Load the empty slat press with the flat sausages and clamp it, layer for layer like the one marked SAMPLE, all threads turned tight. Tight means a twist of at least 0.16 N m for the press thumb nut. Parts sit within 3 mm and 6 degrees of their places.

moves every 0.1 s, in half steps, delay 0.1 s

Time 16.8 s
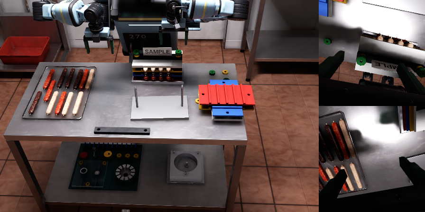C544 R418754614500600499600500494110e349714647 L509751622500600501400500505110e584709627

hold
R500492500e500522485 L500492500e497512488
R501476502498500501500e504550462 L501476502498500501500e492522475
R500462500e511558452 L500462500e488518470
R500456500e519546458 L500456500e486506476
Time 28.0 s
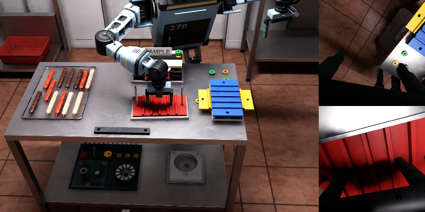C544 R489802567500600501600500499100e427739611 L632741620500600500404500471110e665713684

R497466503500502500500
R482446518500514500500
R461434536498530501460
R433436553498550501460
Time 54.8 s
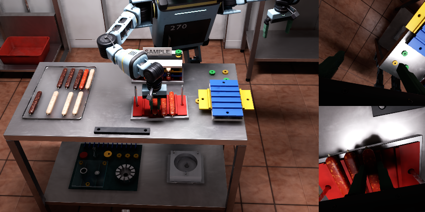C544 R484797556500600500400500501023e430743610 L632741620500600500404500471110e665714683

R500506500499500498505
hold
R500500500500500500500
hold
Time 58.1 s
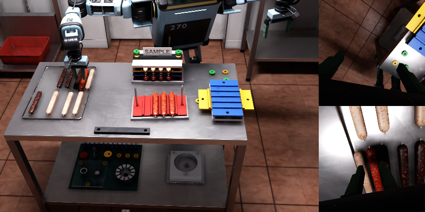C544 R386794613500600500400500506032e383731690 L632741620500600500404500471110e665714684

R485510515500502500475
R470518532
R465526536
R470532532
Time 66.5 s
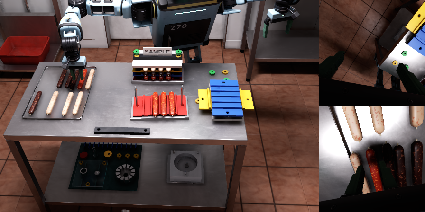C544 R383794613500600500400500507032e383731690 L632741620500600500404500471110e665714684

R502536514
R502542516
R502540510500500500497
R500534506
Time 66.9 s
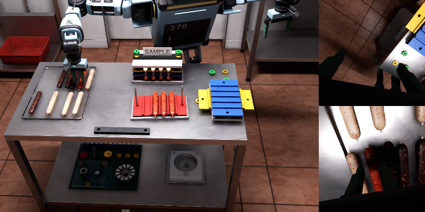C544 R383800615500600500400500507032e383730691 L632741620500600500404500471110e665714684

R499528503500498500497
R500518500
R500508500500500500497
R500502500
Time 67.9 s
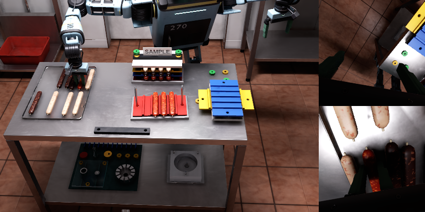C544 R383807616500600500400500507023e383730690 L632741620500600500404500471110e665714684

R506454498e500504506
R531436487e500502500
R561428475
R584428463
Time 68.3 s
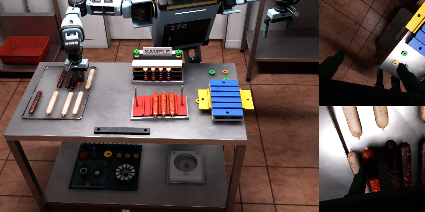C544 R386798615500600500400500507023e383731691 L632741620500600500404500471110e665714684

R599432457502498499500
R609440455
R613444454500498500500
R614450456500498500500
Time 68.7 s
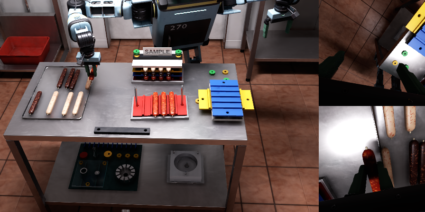C544 R410782605500600500400500506023e383732675 L632741620500600500404500471110e665714683

R618456456500498500500
R621462457500498500500
R623468458500496500500
R624478460e548502390
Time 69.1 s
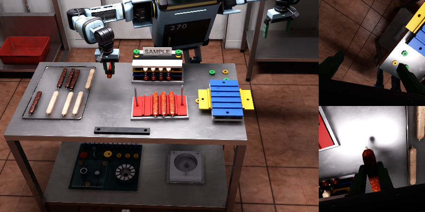C544 R435772596500600500400500504023e389734651 L632741620500600500404500471110e665714683

R623490458502498499500e561496391
R623500452500496500500
R615516442
R595538427
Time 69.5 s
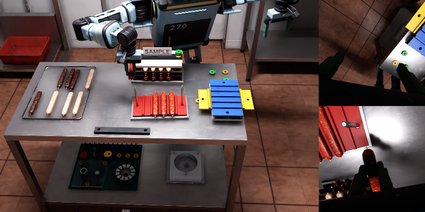C544 R462771586500600500400500501023e405735628 L632741620500600500404500471110e665714684

R571554410499498498500
R539566400
R512570398
R494562416e539516473
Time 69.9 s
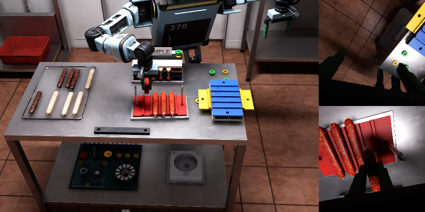C544 R476783567500600501400500501023e420740616 L632741620500600500404500471110e665714684

R487548436
R488524466
hold
R496500500
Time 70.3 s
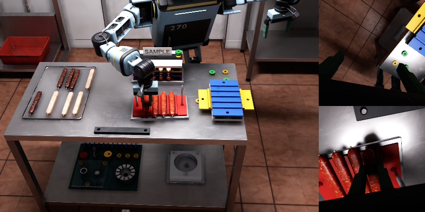C544 R474791556500600501400500501023e423742613 L632741620500600500404500471110e665714683

hold
R497504499
R499518498
R499534498
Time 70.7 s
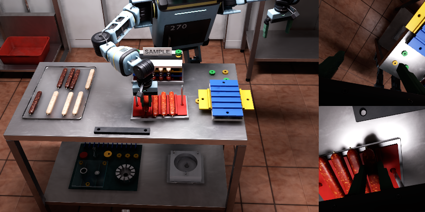C544 R474792556500600500400500501023e423742614 L632741620500600500404500471110e665714683

R500538500
R498532501
R500518500
R500506500500500500505
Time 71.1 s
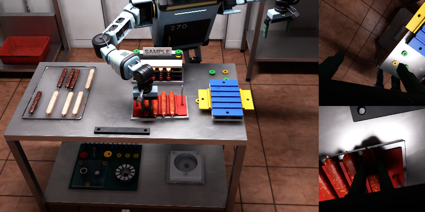C544 R474799555500600500400500501023e423745614 L632741620500600500404500471110e665714683

R500500500
hold
hold
R500494500
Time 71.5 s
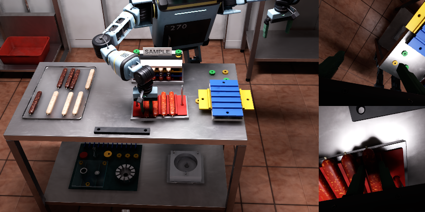C544 R474799555500600500400500500028e423745614 L632741620500600500404500471110e665714683

R500470500
R506446498
R537442489500492500500
R572450481501482502540
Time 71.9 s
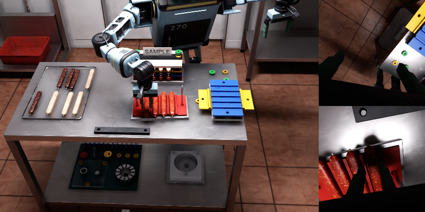C544 R477790555501600500400501498028e426742612 L632741620500600500404500471110e665714683

R603460477501472502540
R621464479500466500540
R629470488500458500540
R628476497500452500540
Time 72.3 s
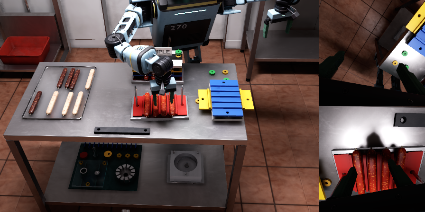C544 R501782551500600501404500473079e447738604 L632741620500600500404500471110e665714683

R627482509497448499531
R629488519499442498500
R625492531500438500500
R625496542500432500500
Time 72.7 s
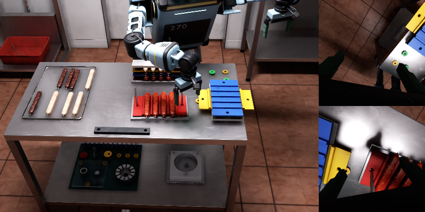C544 R529779555500600501423500436110e469735601 L632741620500600500404500471110e665714683

R621500552499430498500
R618504556499428498500
R616504556499428498500
R614504551500434500500
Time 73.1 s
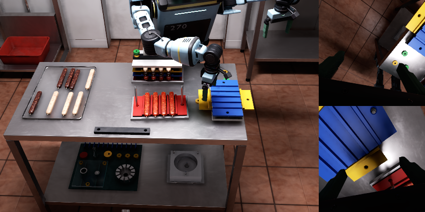C544 R555780566500600500467500406110e488735604 L632741620500600500404500471110e665714683

R596502539500448500500
R570500523500466500500
R536498509499484498500
hold
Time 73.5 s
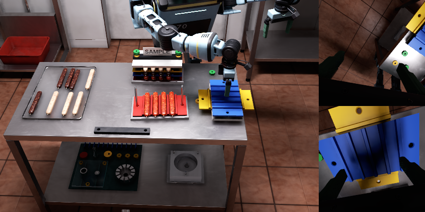C544 R570780572500600500494500400110e504733611 L632741620500600500404500471110e665714683

R499500498
R499500498500500500500
hold
hold
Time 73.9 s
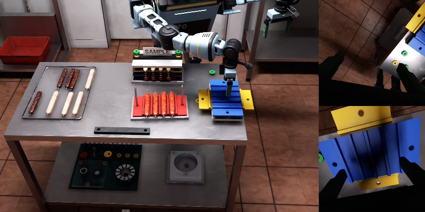C544 R570780572500600500495500400110e504733611 L632741620500600500404500471110e665714683

R501524502
R503546501
R503554501
R503548501
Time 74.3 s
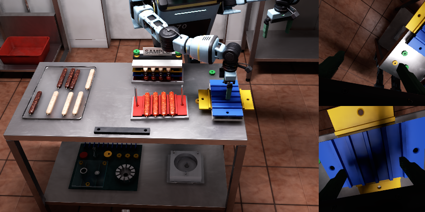C544 R571788572500600500495500400110e504737611 L632741620500600500404500471110e665714683

R501542502
R500532500
R500518500
R500506500500500500460
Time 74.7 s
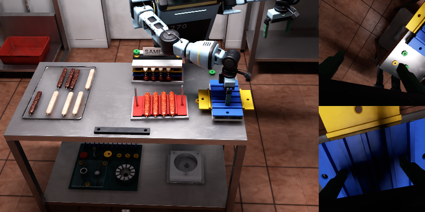C544 R571795572500600500494500400110e504741611 L632741620500600500404500471110e665714683

R500502500
R500502500
R500502500
hold
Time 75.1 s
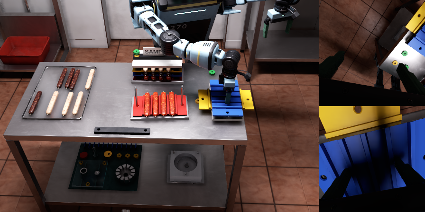C544 R571795572500600500494500400091e504741611 L632741620500600500404500471110e665714683

hold
R500500500
R500488500
R497470499500502500500
R485436495500514500500
R467408492500526500500
R444398490500540500500
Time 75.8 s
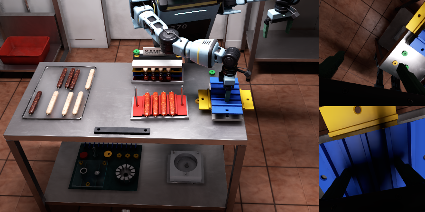C544 R569786572500600500487500401091e500735609 L632741620500600500404500471110e665714683

R424404488500550500500
R407416488500556500500
R397426490500560500500
R390442491500562500500e393460486
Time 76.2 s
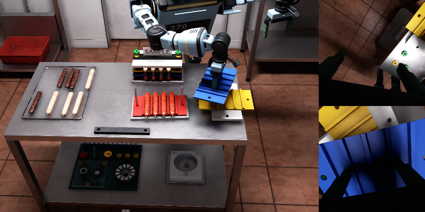C544 R552767569500600500452500412091e482727603 L632741620500600500404500471110e665714683

R385454493503562501500e390456495
R383468494503562501500e389460504
R382478496500562500500e387474509
R380494497501562502500
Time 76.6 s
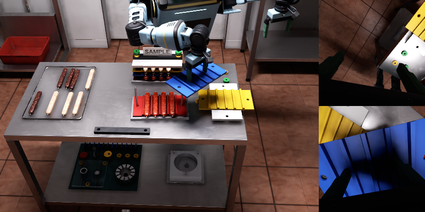C544 R527758568500600500417500444091e457719603 L632741620500600500404500471110e665714684

R379502495501560502500
R379514495500558500500
R384526497500554500500
R407530499500540500500
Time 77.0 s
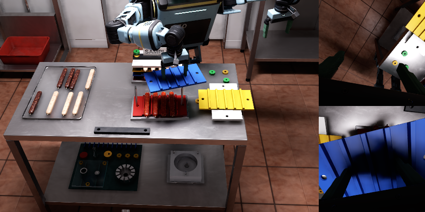C544 R501760567500600500401500485091e435722608 L632741620500600500404500471110e665714684

R435526499501524502500
R468514500501510502500
hold
hold
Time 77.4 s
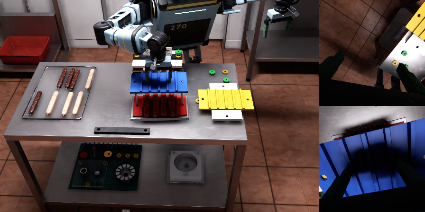C544 R489764567500600500400500501091e428725611 L632741620500600500404500471110e665714684

hold
R498510496502500499500
R498522496
R499528498502500499500
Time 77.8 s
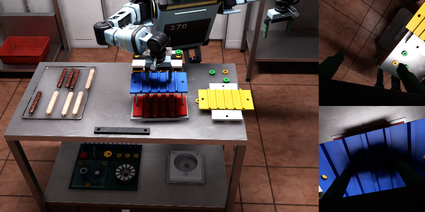C544 R489766566500600501400500501091e428726611 L632741620500600500404500471110e665714684

R500528500
R500532500
R500540500
R500556500
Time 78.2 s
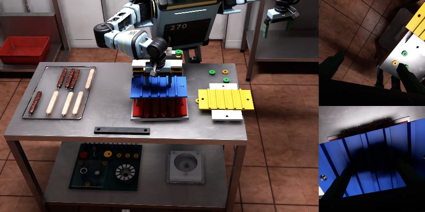C544 R489773566500600501400500501091e428729611 L632741620500600500404500471110e665714684

R501570502e493524503
R501572502
R501564502
R501548502
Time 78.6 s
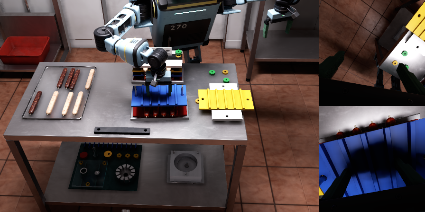C544 R489788566500600501400500501091e427735611 L632741620500600500404500471110e665714684

R500532500
R500516500
R500506500500500500510
R500502500500500500509
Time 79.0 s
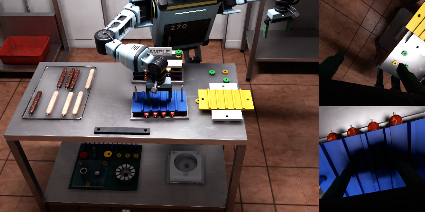C544 R489794566500600501400500501091e427737611 L632741620500600500404500471110e665714684

hold
hold
R500496500
R500484500
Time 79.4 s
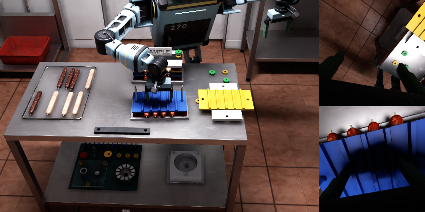C544 R489794566500600501400500501100e427737611 L632741620500600500404500471110e665714684

R496468506
R480458530
R456454557500500500460
R431462576500502500460
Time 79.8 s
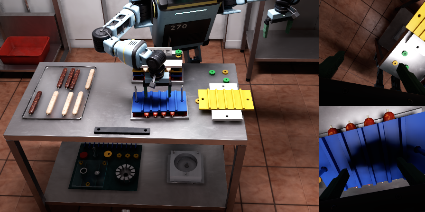C544 R485786572500600501400500501096e421734615 L632741620500600500404500471110e665714684

R411470584500502500460
R399482580502502499460
R391490571502502499465
R384500560502502499500
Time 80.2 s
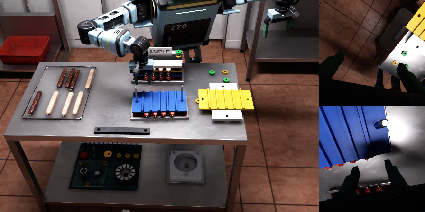C544 R464782589501600500400501502038e401734633 L632741620500600500404500471110e665714684

R378506550503504501500
R373514539501504502500
R374518530500504500500
R374520524
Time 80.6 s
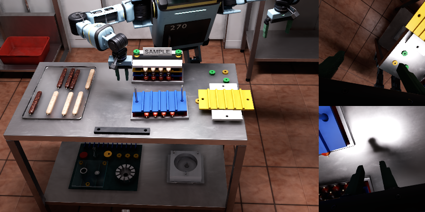C544 R437784598501600500400501505032e387734657 L632741620500600500404500471110e665714684

R374522519500502500500
R373522522501504502500e481504581
R372522524501504502500e485508575
R375520527e492504570
